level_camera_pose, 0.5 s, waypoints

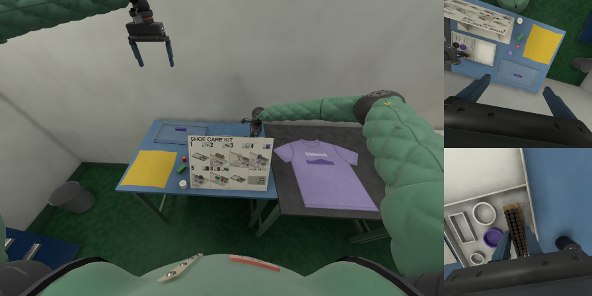R 207 739 736, -7 100 0, 5 0 100, 29. L -257 216 635, 0 100 0, -100 0 0, 110. Base. Head 0 48. Camera 773, 0 75 66, 100 0 0
R552685434493600500505500600029 L436554409500600500400500500110 B500500500 E500500

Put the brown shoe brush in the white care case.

R553685434493600500505500600001
